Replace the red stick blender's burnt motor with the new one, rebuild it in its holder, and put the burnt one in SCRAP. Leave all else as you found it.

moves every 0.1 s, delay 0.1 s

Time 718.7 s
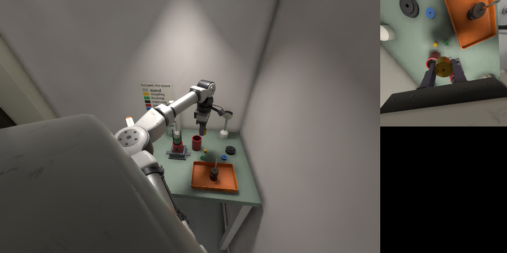C535 R515597382500600500471500404037e461556311 E546535

R454465505500491501500
R453470505500492501500
R453478505500492500500
R456488504500493500500
R467503503500495501500
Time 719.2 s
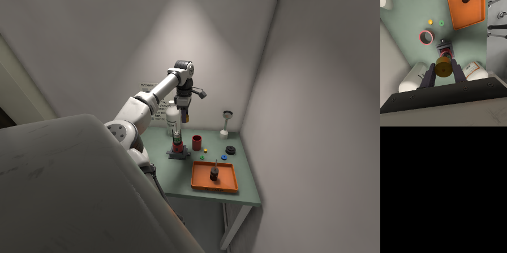C535 R492581385500600500485500401037e458549305 E546535

R481513502500496501500
R493512501
hold
hold
R500500500
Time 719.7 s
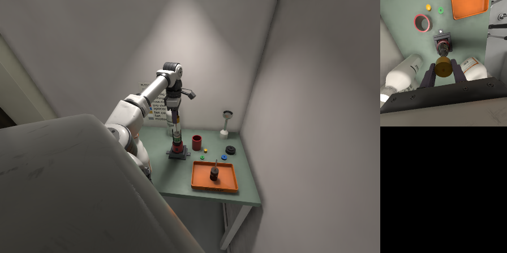C535 R483583386500600500491500400037e455550303 E546535

R500501500
R501505500
R502510500
R501516500
R500520500
R500525500
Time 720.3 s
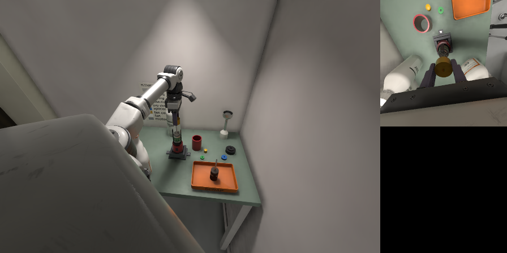C535 R483587386500600500491500400037e454552303 E546535

R500528500
R500529500
R500527500
R500523499
R500516500
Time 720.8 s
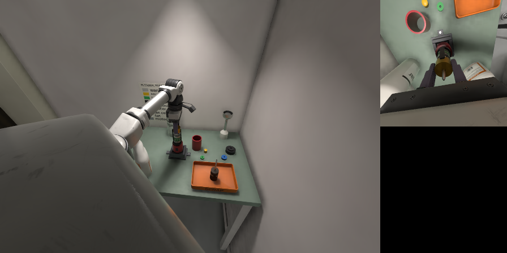C535 R483601386500600500491500400037e451558303 E546535

R500509500
hold
hold
R501502500500500500520
hold
hold
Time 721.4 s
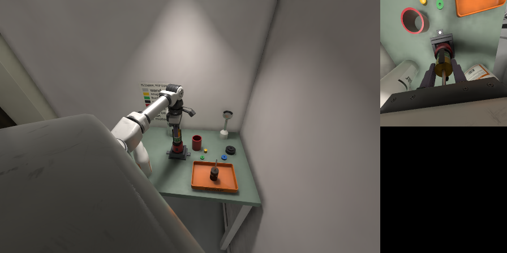C535 R483605386500600500492500400037e450560303 E546535

hold
hold
hold
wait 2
R500485500
R500470500
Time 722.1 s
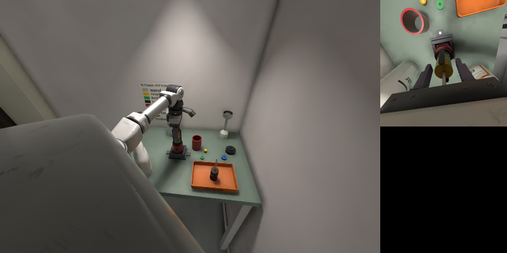C535 R483605386500600500492500400057e450560302 E546535

R500456500
R501453500
R508461499500498500500
R516475498500495500500
R531494496500490500500
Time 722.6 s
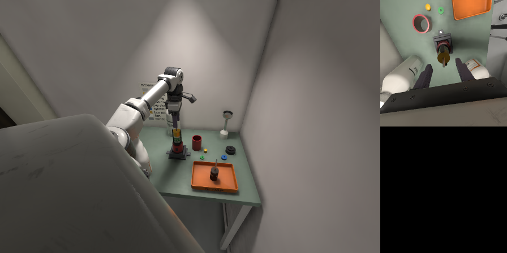C535 R484586386500600500492500400057e454551303 E546535

R543508495500487500500
R551518494500485500500
R552523494500485500500
R551526493500484500500
R550528493500484499500
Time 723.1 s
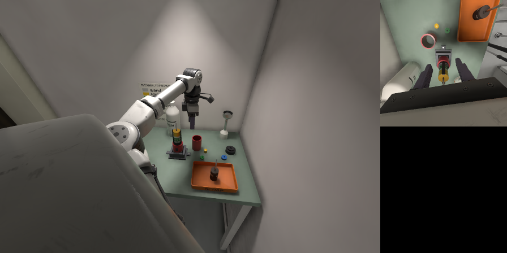C535 R505590383499600500514500401057e459551307 E546535

R548530493500484499500
R547532494500484500500
R546534494500484500500
R545536494501485500500
R542539495501485500500
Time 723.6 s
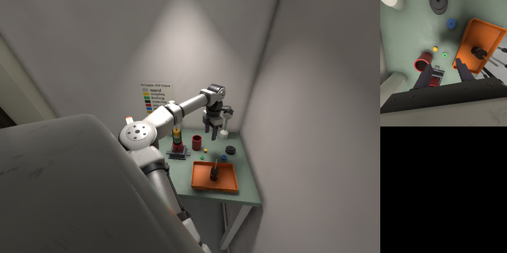C535 R529605379500600500541500409057e467555314 E546535

R539541495500484500500
R535544495500484499500
R529545496501485499500
R519540498501488500500
R510530499500491500500
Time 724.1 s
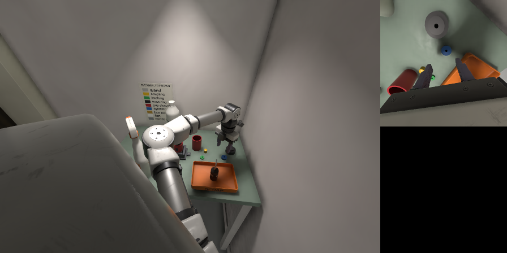C535 R548627377500600500564500423057e477564321 E546535

R504516500
R500506500500498499500
hold
hold
hold
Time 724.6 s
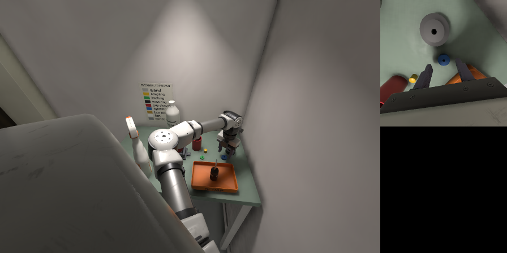C535 R551635377500600500571500429057e478568323 E546535

hold
R500509500500500500495
R500518500
R501522499
R500517500
R500509500
